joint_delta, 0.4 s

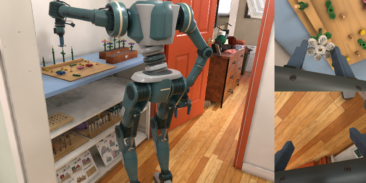R joints 1 48 -82 73 -164 27 -111, 106 -340 502, 0 0 -100, -1 100 0, 110. L joints 106 57 -112 72 -79 84 -90, 527 428 1017, 0 0 -100, -97 23 0, 47. Torso joints 433. Base. Camera -1139 672 1283, 84 -42 -36, -44 -90 1

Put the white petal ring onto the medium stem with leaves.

L489500499503498487503489 B500500500
